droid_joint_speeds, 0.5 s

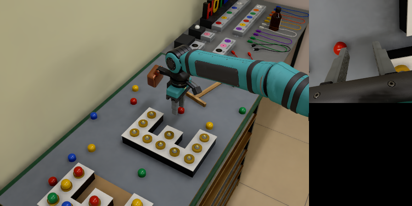R joints 14 19 88 0 72 -18, 816 -186 77, 0 1 -100, -8 100 1, 41. Camera 309 613 927, 46 -59 -66, -80 -60 -2

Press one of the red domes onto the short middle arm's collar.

[0.08, 0.08, -0.06, 0.00, -0.02, -0.08, 0.63]
